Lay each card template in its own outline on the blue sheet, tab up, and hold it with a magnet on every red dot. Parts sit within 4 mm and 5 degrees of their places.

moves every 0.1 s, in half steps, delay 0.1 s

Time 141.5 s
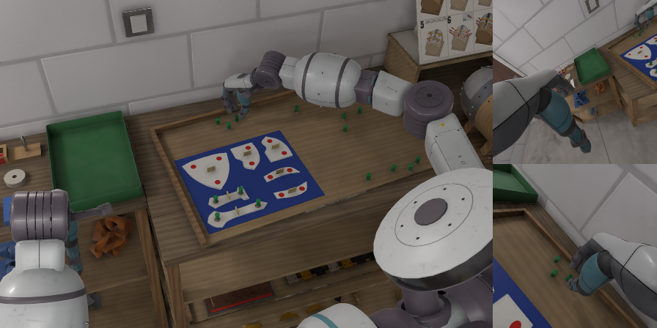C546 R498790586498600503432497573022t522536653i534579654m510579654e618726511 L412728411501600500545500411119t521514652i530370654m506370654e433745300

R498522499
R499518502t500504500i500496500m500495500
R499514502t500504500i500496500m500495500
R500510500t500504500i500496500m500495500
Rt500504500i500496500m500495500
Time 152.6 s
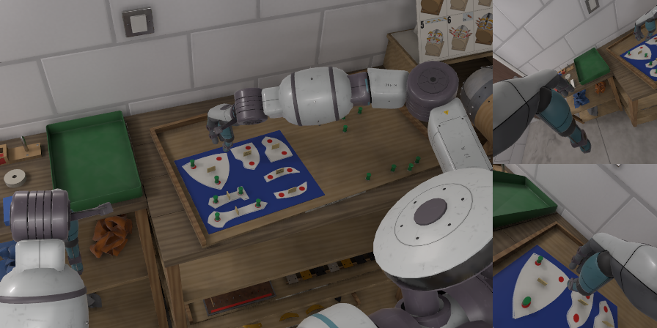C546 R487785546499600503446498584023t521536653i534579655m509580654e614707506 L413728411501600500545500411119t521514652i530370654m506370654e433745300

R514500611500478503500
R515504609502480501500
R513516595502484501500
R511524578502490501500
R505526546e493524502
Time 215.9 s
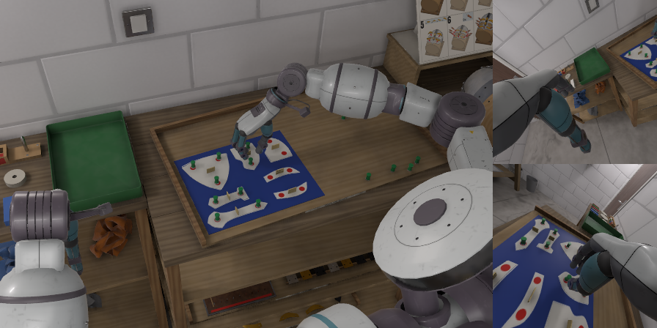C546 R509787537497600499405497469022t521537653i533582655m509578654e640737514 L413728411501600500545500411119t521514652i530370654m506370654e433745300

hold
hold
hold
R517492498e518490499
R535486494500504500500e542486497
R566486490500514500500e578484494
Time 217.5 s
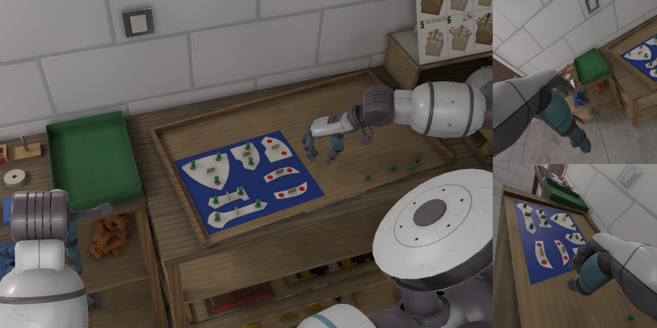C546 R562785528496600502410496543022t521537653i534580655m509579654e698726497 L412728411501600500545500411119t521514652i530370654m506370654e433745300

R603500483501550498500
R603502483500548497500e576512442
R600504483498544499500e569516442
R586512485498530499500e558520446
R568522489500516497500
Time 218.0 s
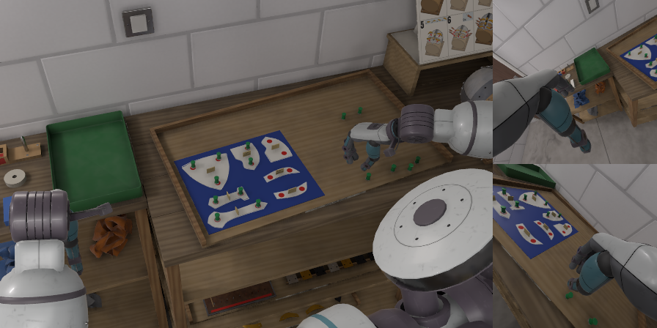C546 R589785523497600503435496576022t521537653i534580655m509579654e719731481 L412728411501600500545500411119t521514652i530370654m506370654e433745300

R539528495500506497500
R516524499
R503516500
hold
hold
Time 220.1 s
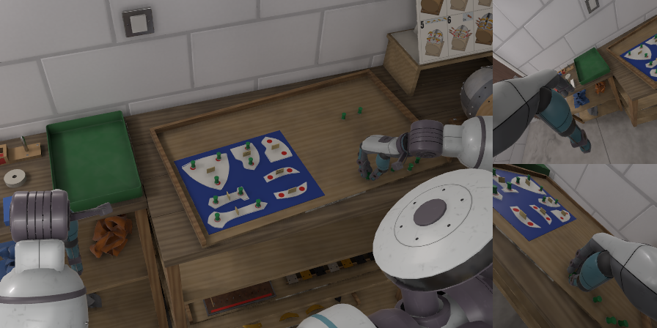C546 R596795522498600503438497579003t521545653i534567655m509570654e726736475 L412728411501600500545500411119t521514652i530370654m506370654e433745300

R496460499
R473442492e478474519
R447438487e458460539
R420456480
R405480476
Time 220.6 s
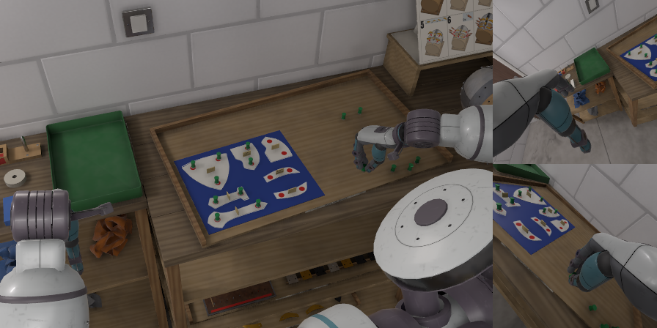C546 R589783520498600503438496579003t521545653i534567655m509570654e722731479 L413728411500600500545500411119t521514652i530370654m506370654e433744300

R397496474e407464570
R397500474e399466567
R398500473e396472561
R398500473e395476556
R398502473e393472549
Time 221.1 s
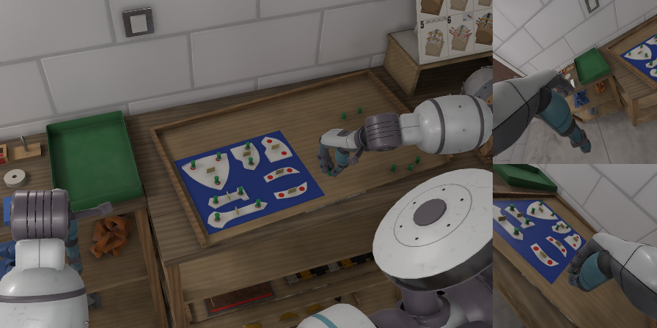C546 R562782513499600503439497579003t521545653i534567655m509570654e698723496 L413728411500600500545500411119t521514652i530370654m506370654e433744300

R397502474e389476544
R398506473e388480538
R404514475
R420534480
R444554485
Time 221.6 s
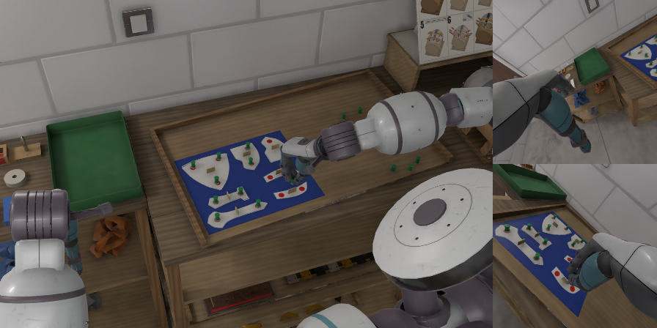C546 R536784507499600503438497579003t521545653i534567655m509570654e669717507 L412728411501600500545500411119t521514652i530370654m506370654e433744300

R470556493e465526513
R490542497e485516506
R500522500
hold
hold
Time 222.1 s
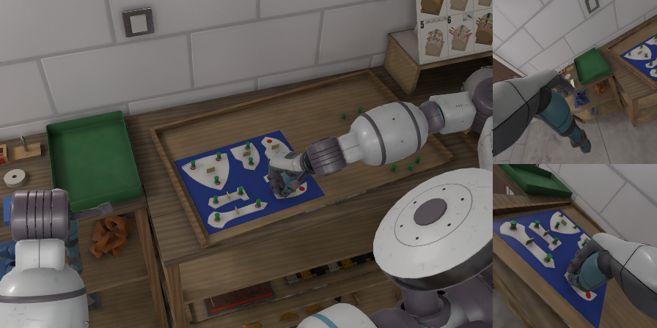C546 R530794505498600503438497579003t521545653i534567655m509571654e659722510 L413728411501600500545500411119t521514652i530370654m506370654e433744300

hold
hold
hold
Rt500501500i500499500
R500502500500498500500t500499500i500501500m500501500
hold
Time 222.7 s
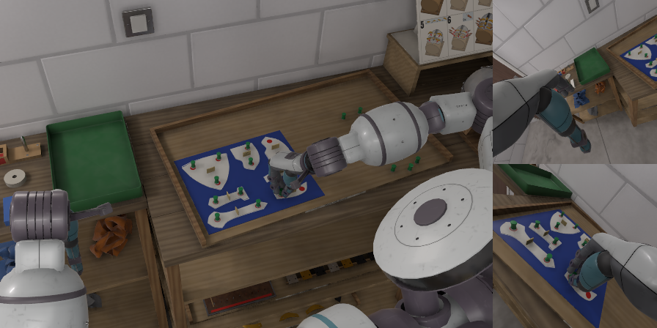C546 R530794505498600503438496579004t521545653i535567655m509571654e659722510 L413728411501600500545500411119t521514652i530370654m506370654e433745300

Rt500499500i500501500m500501500
Rt500499500i500502500m500501500
R500498500t500498500i500502500m500502500
R500494500t500495500i500507500m500506500
R500488500500502500500t500493500i500511500m500509500
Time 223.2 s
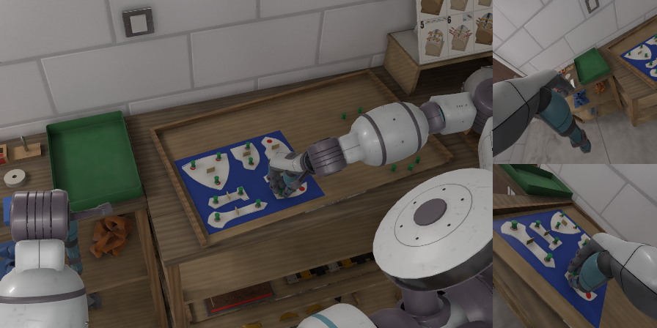C546 R530794505498600503438497578008t521542653i534570655m509573654e659722510 L412728411501600500545500411119t521514652i530370654m506370654e433745300

R500480500t500495500i499509500m500506500
R504472501m500502500
R524462508
R551460516500502500500e558484484
R580470523500506500500e584488476
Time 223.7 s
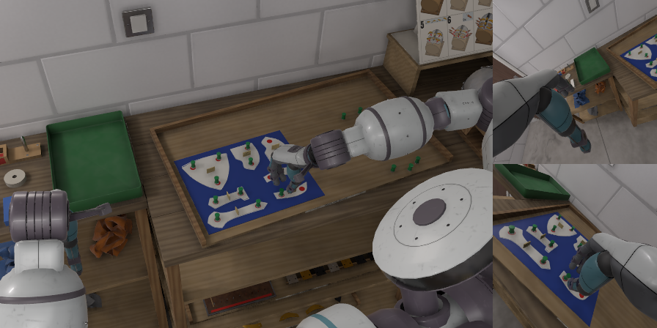C546 R533787506498600503438496579022t521537653i533579655m509579654e662720509 L412728411501600500545500411119t521514652i530370654m506370654e433745300

R603486530500510500500e604502469
R613496533500514500500e611516463
R612502535498516499500e609518459
R610500533498516499500e605520454
R610500533498516499500e601522449
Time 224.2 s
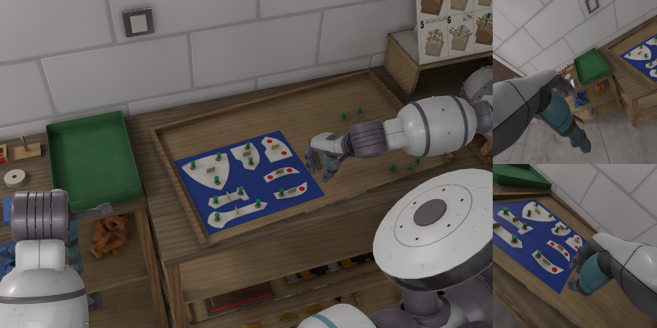C546 R560785514498600503447496585022t521537653i533580655m509579654e688721501 L413728411501600500545500411119t521514652i530370654m506370654e433745300

R612498535501516498500e601522443
R613500533501516498500e597524438
R612500535501516498500
R610500533498516499500
R610500533498514499500
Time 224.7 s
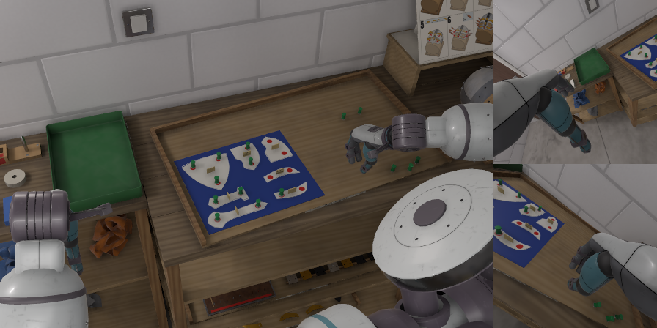C546 R590785523498600504460496592022t521537653i533580655m509579654e714728485 L413728411501600500545500411119t521514652i530370654m506370654e433745300

R609502532501514498500
R598510529501512498500
R582520524
R551526516
R522526507
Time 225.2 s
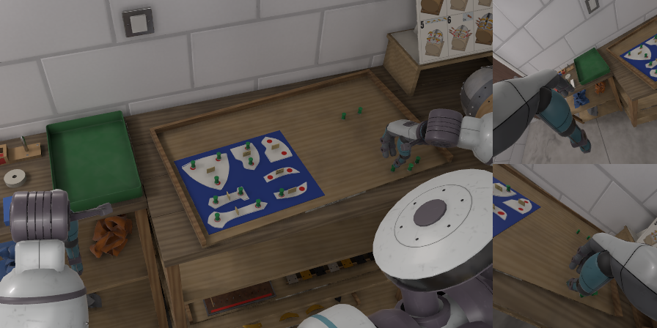C546 R615787530499600503469496595022t521537653i533580655m509579654e733737468 L413728411501600500545500411119t521514652i530370654m506370654e433745300

R503516502
R499506502500502500500
hold
hold
R498510499t500503500i500497500m500499501
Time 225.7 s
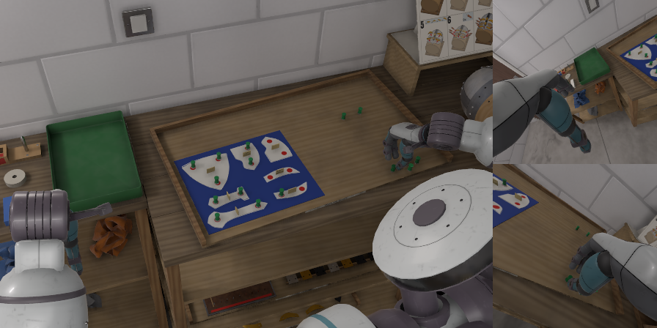C546 R616790530499600503469496595022t521537653i533580655m509579654e734739465 L412728411501600500545500411119t521514652i530370654m506370654e433745300

R497518498t500506500i500494500m500496501
R498522499m500495500e502498501
R500520500t500505500i500494500m500494500e502498501
R500516500t500505500i500494500m500494500e502500501
Rt500505500i500494500m500495500
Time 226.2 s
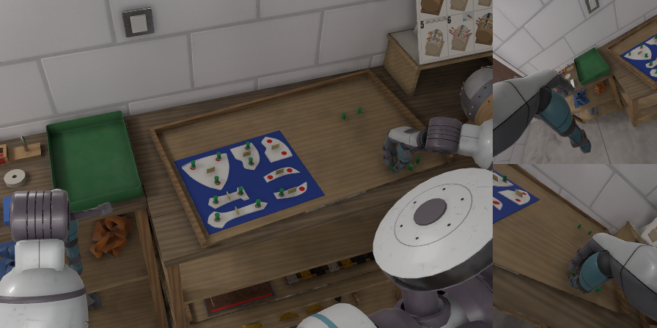C546 R616795530499600503469497595009t521543653i534572655m509574655e734739466 L412728411501600500545500411119t521514652i530370654m506370654e433744300

R500502500t500505500i500493500m500494500
R500502500t500502499i500498499m500498499
Ri500500499
hold
hold
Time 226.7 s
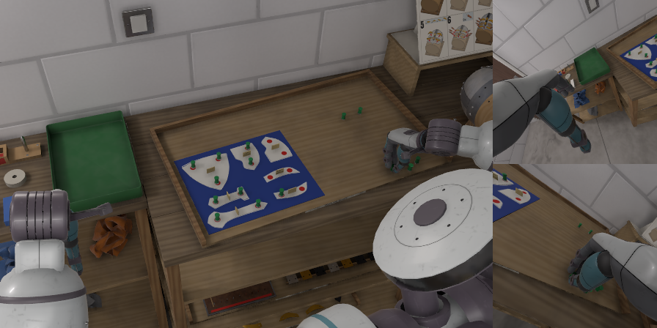C546 R616795530499600503469496595004t521545653i534568655m509571655e734739466 L412728411501600500545500411119t521514652i530370654m506370654e433745300

hold
R500480500
R494458498
R469438491
R439436484500502500500e458462549
R414456478501506498500e433448572
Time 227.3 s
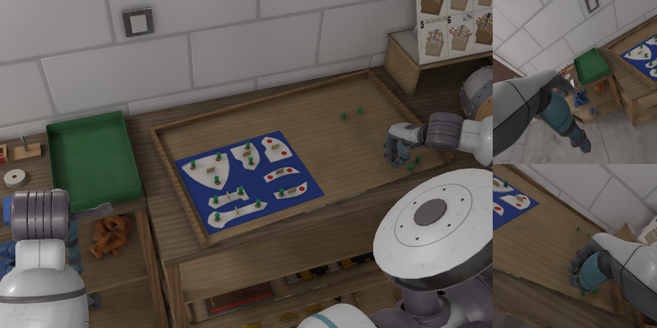C546 R613788530499600503469496595005t521545653i534569655m509571655e733738467 L413728411501600500545500411119t521514652i530370654m506370654e433745300

R398482473500510497500
R392498471498512499500
R392500471500514500500e389460587
R392500471500514500500e381456581
R390500469500512500500e374456573
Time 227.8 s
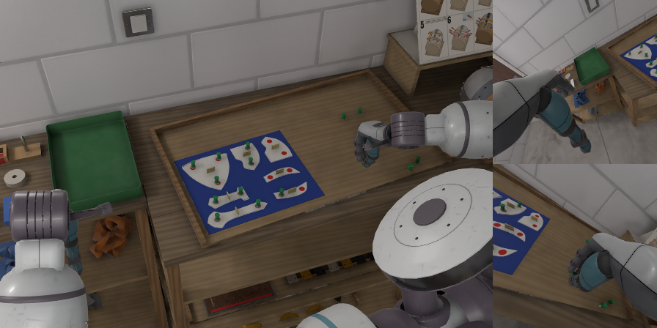C546 R588782523500600503478497598005t521545653i534569655m509571655e710726488 L412728411501600500545500411119t521514652i530370654m506370654e433744300

R390500469500512500500e370462565
R392502471500512500500e366472557
R392504471500512500500e363476549
R395512473502512501500e367480540
R413534476502510501500
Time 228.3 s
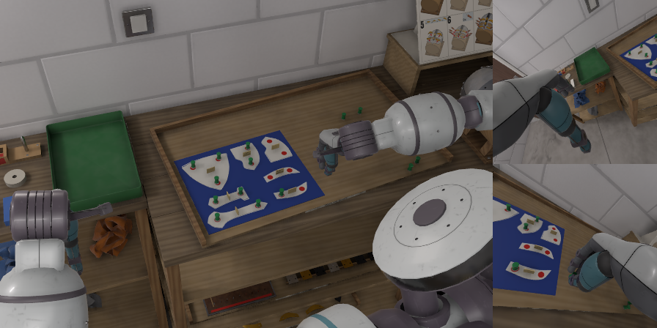C546 R560783515500600503489497599005t521545653i534569655m509571655e676716505 L412728411501600500545500411119t521514652i530370654m506370654e433744300

R435554480
R464558491500502500500
R490546497
R500524500
R503508500
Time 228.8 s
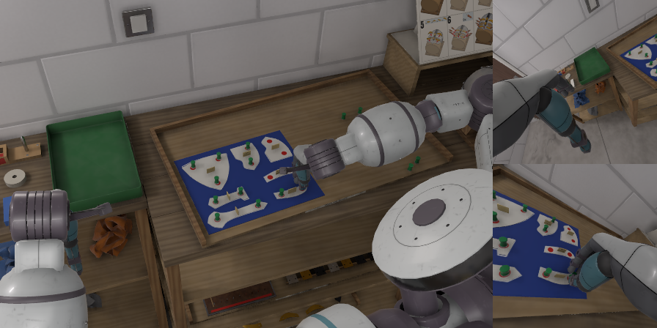C546 R545794511501600504495496600005t521545653i534569655m509571655e656720511 L412728411501600500545500411119t521514652i530370654m506370654e433745300

hold
R500500500
hold
Rt500501500
Rm500499500
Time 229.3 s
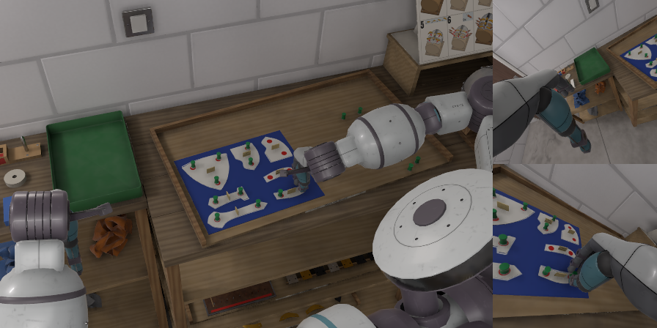C546 R545795511501600504494496600005t521545653i534569655m509571655e656721511 L412728411501600500545500411119t521514652i530370654m506370654e433745300

Rt500499500i500501500m500501500
hold
R500500500500498500500t500499500i500502500m500502500
Rt500499500
R500498500t500497500i500503500m500503500
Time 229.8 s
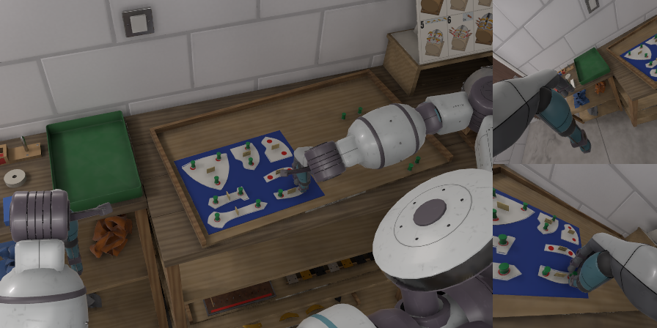C546 R545795511500600504494496600007t521544653i534571655m509572655e656721511 L412728411501600500545500411119t521514652i530370654m506370654e433745300

R500494500500502500500t500494500i500507500m500506500e498490499
R500488500t500494500i500508500m500506500e497488498
R500480500e502484497
R500474503
R510464520
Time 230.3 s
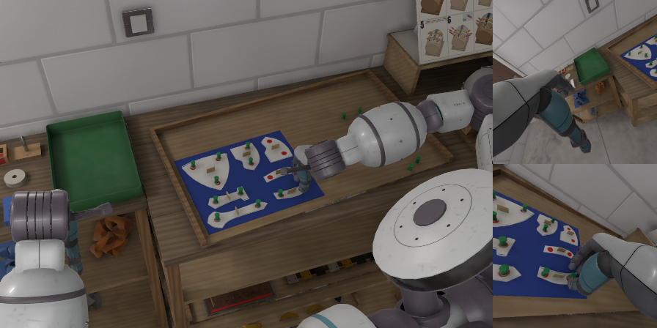C546 R545793511500600504494496600021t521537653i534579655m509579655e656719510 L412728411501600500545500411119t521514652i530370654m506370654e433745300

R521458541500498500500
R536468568499494502500
R548486589499488502500e585506481
R554498604500484500500e589516479
R554498604500480500500e583518477
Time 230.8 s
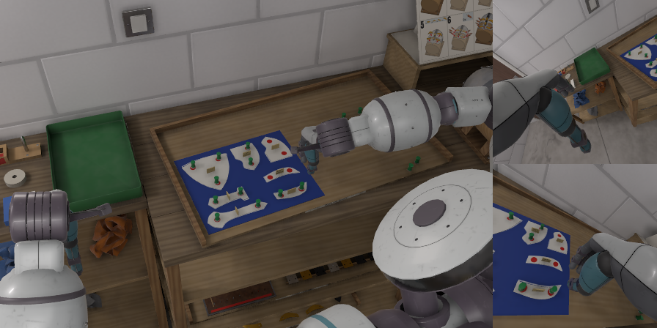C546 R552785524500600503490497599022t521537653i534580655m509579655e669718507 L412728411501600500545500411119t521514652i530370654m506370654e433745300

R554500604500480500500e575520477
R554498604502480501500e571518476
R554500604502480501500e559522479
R554500604502480501500e553520480
R554502604502482501500e543518483
